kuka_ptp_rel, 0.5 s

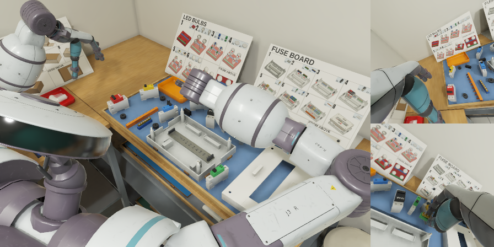R joints 123 41 -79 121 49 -107 94, 730 -121 137, 10 -6 -99, 90 -42 11, 3, tips 21 46 153, 34 69 155, 9 70 154. L joints 87 56 -8 115 62 -110 27, 680 425 262, 0 0 -100, -100 0 0, 119, tips 21 13 152, 30 -130 154, 6 -130 154. Torso joints 280. Camera -44 -398 824, 66 38 -65, 46 -89 -6

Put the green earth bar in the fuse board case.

R: PTP_REL {A1 -1.34, A2 -3.33, A3 -5.34, A4 1.47, A5 -3.41, A6 2.90, A7 3.75}
R: GRIP(0.0)
